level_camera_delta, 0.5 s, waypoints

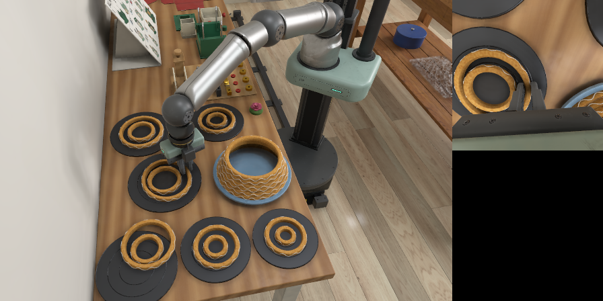R -120 783 630, 0 100 0, 85 0 53, 12. Camera 1621, 0 75 67, 100 0 0

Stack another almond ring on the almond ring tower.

R508452499499509500497
